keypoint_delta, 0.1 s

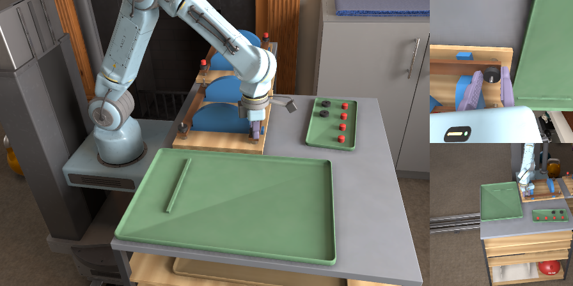R 69 595 874, 0 100 0, 6 0 -100, 33. Base. Camera 654, -4 58 82, 100 6 0

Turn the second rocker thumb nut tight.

R506499500477500500524500499 B500500500
